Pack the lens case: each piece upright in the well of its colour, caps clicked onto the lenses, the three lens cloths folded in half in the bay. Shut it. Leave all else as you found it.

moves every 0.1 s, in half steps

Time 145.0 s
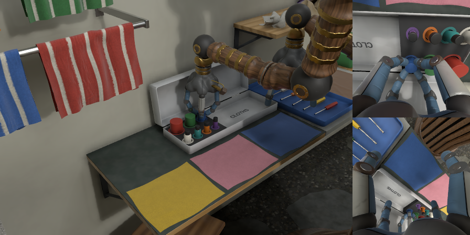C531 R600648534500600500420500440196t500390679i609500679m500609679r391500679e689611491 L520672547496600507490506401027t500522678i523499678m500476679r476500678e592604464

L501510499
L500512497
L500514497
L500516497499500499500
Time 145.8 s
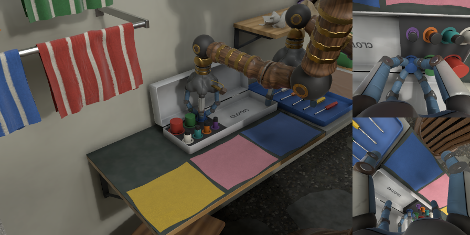C531 R600648534500600500420500440196t500390679i609500679m500609679r391500679e688611491 L520673547497600506490506401027t500522678i523499678m500476679r476500678e591603465

hold
hold
hold
hold
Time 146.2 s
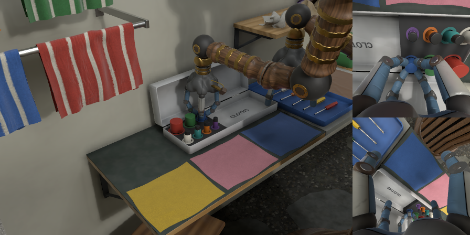C531 R600648534500600500420500440196t500390679i609500679m500609679r391500679e689611491 L520673547497600506490506401027t500522678i523499678m500476679r476500678e591603465

L503498497
L501494499
L501492499r528499483
L501490499
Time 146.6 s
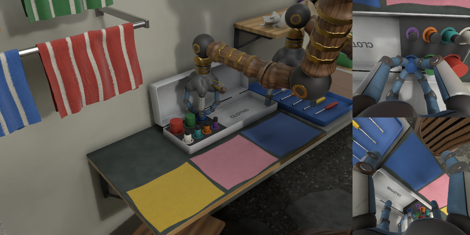C531 R600648534500600500420500440196t500390679i609500679m500609679r391500679e689611491 L520672547497600506490506401027t500522678i523499678m500476679r476500678e591604464

L503492497
hold
hold
L499498499
hold
